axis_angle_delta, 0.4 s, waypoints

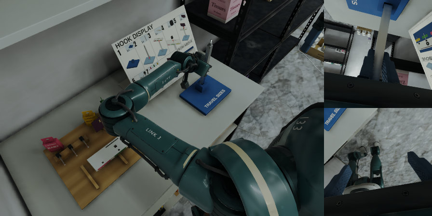R 351 -224 376, 0 0 -100, 0 -100 0, 110. L 570 19 165, 38 -70 -61, 88 47 0, 16. Base. Camera 3 365 756, 56 -15 -81, -28 -96 -2

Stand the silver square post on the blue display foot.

right position: 0.0 0.0 0.0
left position: 0.0 0.0 -0.9; rotation: 0.93 0.36 -0.01 0.5; gripper: 0.0
base: 0.0 0.0 0.0
